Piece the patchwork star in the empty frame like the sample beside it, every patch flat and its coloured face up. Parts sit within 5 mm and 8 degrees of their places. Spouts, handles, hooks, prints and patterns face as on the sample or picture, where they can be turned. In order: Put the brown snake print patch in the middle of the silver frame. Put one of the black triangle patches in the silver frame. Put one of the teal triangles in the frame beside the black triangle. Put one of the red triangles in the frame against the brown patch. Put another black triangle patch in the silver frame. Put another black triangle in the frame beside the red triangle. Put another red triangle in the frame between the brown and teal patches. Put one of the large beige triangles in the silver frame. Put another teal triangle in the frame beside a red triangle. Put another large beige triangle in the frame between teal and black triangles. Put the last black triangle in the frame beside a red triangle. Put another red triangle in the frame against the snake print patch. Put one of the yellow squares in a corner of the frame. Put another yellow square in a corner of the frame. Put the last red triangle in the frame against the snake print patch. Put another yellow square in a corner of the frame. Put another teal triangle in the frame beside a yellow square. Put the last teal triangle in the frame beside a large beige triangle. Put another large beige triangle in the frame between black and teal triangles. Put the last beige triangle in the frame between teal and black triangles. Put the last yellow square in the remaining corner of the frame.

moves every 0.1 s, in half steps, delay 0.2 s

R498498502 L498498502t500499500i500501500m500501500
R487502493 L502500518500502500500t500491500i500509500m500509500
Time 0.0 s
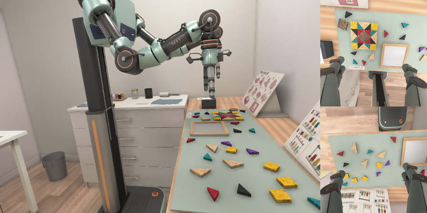C513 R544524418500600500518500598126t500425646i512574647m488574647e470492433 L582520524500600500482500402126t500575645i512426647m488426647e507479547

R468512477 L510500543500506500500t500488500i500512500m500512500
R446520461 L517502572500510500500t500489500i500511500m500511500
R427524449 L523504593500514500500t500492500i500511500m500511500
R415524448 L526504605500516500500t500494500i500511500m500511500
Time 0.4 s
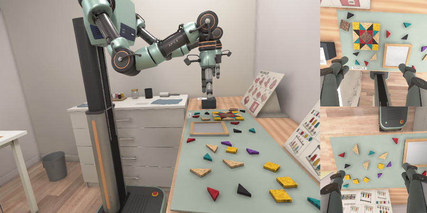C513 R540526414500600500518500598126t500425646i512574647m488574647e467492431 L584521529500600500479500402111t500565646i512436647m488436647e508479549

R408522455 L524504609500516498500t500494500i500511500m500511500
R401520468 L522506611500514498500t500494500i500511500m500511500
R397516484 L518508610498514500500t500493500i500510500m500510500
R397510506 L512508610498516500500t500492500i500504500m500504500
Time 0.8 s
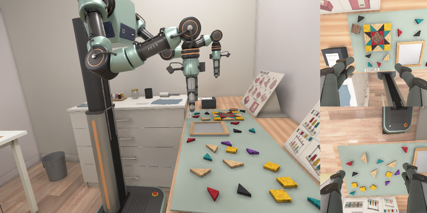C513 R523531404500600500518500598126t500425646i512574647m488574647e449492417 L589522551500600500469500405090t500557646i512449647m488449647e512480563

R401504527 L505508611500516500500t500492500i500504500m500504500
R409502549500500500500 L495510610500516500500t500492500
R419500567 L486510607500514500500t500496499i500507499m500507499
R428500579 L470512604500516498500t500500499i500501500m500501500
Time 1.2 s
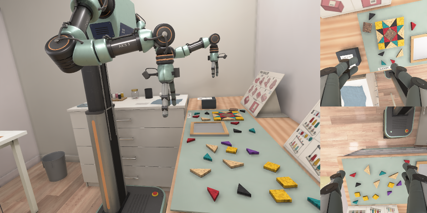C513 R502534406500600500518500598126t500425646i512574647m488574647e424482403 L592524574500600500458500409074t500547646i512457647m488457647e514480579

R435498586 L452512598500516498500t500500499i500501500m500501500
R448498579 L432514582500516500500t500498500i500498500m500498500
R462498565 L414514560500514500500
R476498542 L398514538500514500500
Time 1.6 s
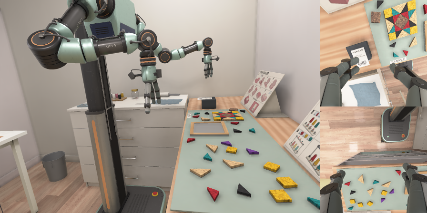C513 R488534423500600500518500598126t500425646i512574647m488574647e411477403 L584527594501600500448500414068t500545645i512460647m488460647e507483596

R491498515 L394512516500516500500
L392510500500516502500
L391510487500516502500
L393508480500514502500
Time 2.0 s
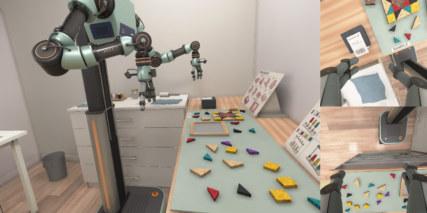C513 R484533430500600500518500598126t500425646i512574647m488574647e406484413 L566529602501600500440500420068t500543645i512458647m488458647e489488612

L392508474500514502500
R498498502 L393506468500514502500
L395506464500516500500
L397506462498516500500
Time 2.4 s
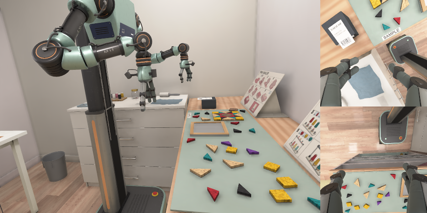C513 R484534430500600500518500598126t500425646i512574647m488574647e407484413 L541532597500600500431500428068t500543645i512458647m488458647e470487624

L399506460498516502500
L409506461500514502500
L429504467500510500500
L456502480500506500500
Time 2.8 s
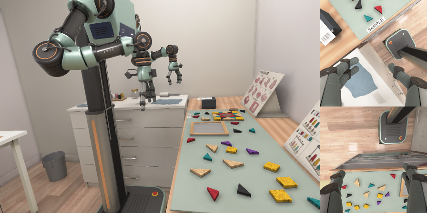C513 R484534430500600500518500598126t500425646i512574647m488574647e407484413 L520533589500600500423500437068t500543645i512458647m488458647e455484630

L481500490
hold
hold
hold
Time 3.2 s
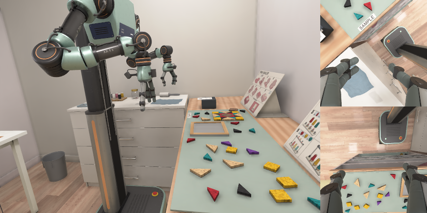C513 R484534430500600500518500598126t500425646i512574647m488574647e407484413 L512534585501600500420501440068t500543645i512458647m488458647e446485627

hold
hold
R496498500 L496498500
R496498500 L496498502
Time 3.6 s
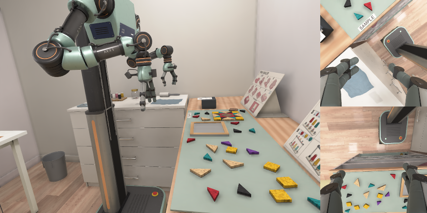C513 R484534430500600500518500598126t500425646i512574647m488574647e407484413 L513534585500600500420500440068t500543645i512458647m488458647e446486627

hold
hold
hold
B500500497
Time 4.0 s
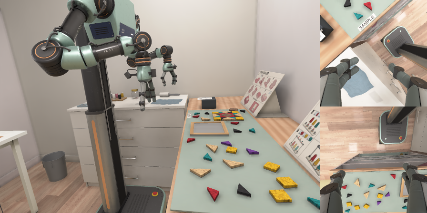C513 R484534430500600500518500598126t500425646i512574647m488574647e407484412 L512534585500600500420500440068t500543645i512458647m488458647e446485628

B501501489
B503502477
B504503465
B505504454
B506504445
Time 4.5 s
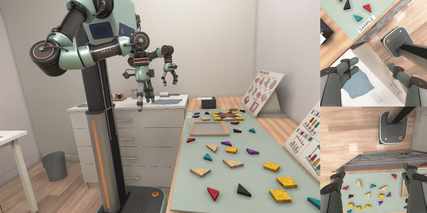C513 R481534428500600500521500598126t500425646i512574647m488574647e404484413 L515534583500600500418500442068t500543645i512458647m488458647e450485627

B508505437
B509505429
B509506424
B509506422
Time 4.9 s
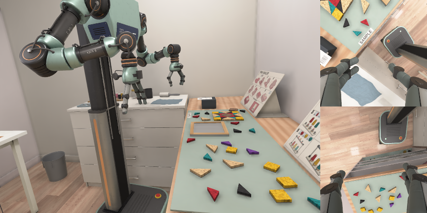C513 R469533422500600500536500593126t500425646i512574647m488574647e390484420 L526534570500600500410500455068t500543645i512458647m488458647e469485624

L498498500 B509506421
B510506419
B509506421
B509506423
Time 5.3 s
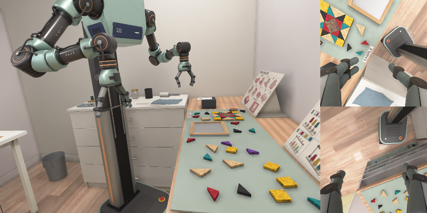C513 R453534417500600500554500584126t500425646i512574647m488574647e373484432 L538534551500600500403500474068t500543645i512458647m488458647e496485613

B508505432
R498498502 B507505438
B506504445
B505504455
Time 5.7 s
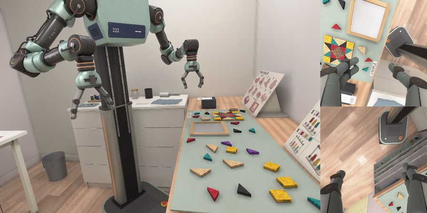C513 R432534416500600500573500569126t500425646i512574647m488574647e359484448 L547534524500600500400500499068t500543645i512458647m488458647e518485598

B504503466
B503502478
B501501490
hold
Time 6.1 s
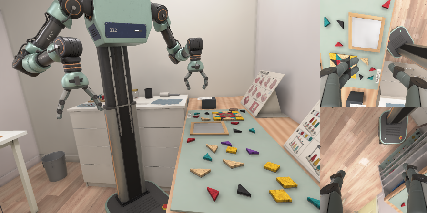C513 R420534418500600500581500559126t500425646i512574647m488574647e352484459 L548534510500600500401500511068t500543645i512458647m488458647e531485586

hold
hold
hold
hold
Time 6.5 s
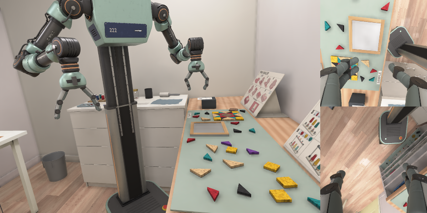C513 R418534418500600500583500556126t500425646i512574647m488574647e351484461 L549534507500600500401500514068t500543645i512458647m488458647e532485584

hold
R500506502e500508500 L500506502e500508500
R500520502e500522500 L500520502e500522500
R498538502e502538502 L498538502e498538500
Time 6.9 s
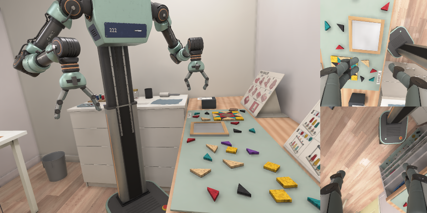C513 R418534418500600500583500556126t500425646i512574647m488574647e351484461 L548534507500600500401500514068t500543645i512458647m488458647e532485584

R498550502e503548506 L498550500e492548499
R500554500e505552509 L498554500e490552497
R500548500e504548504 L500548502e494548499
R500542502e500544500 L500542502e500544500
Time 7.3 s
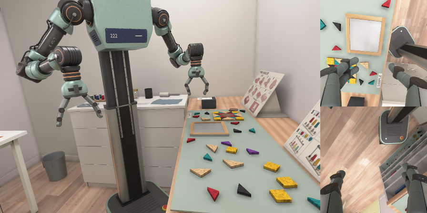C513 R418542418500600500583500556126t500425646i512574647m488574647e352491462 L548543507500600500401500514068t500543645i512458647m488458647e531492584

R498536502e496540496 L500536502e506540501
R498526502e493532487 L500526500e514534501
hold
R500500500
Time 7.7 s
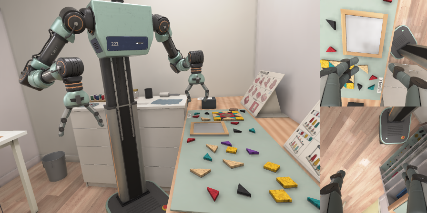C513 R418551418500600500583500556126t500425646i512574647m488574647e352500462 L548551507500600500401500514068t500543645i512458647m488458647e531502584

hold
hold
hold
L523504494500494500500
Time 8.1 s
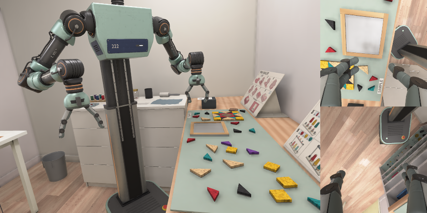C513 R418552418500600500583500556126t500425646i512574647m488574647e351502461 L549552507500600500401500514068t500543645i512458647m488458647e532504584

L552510483500486500500
L581516474500480500500
L595518469500476500500
L605520472500472500500
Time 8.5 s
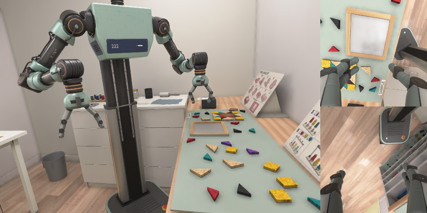C513 R418552418500600500583500556126t500425646i512574647m488574647e352502461 L555554504500600500400500508068t500543645i512458647m488458647e535504582

L605520476500472500500
L604520482500474500500
L606520486498474498500
L603522496498474498500
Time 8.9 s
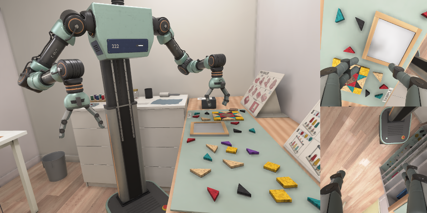C513 R418552418500600500583500556126t500425646i512574647m488574647e351502461 L577558499499600500401499488068t500543645i512458647m488458646e544505572

L606524506500472498500
L605524520500472498500
L599524532500474498500
L592524549500474498500
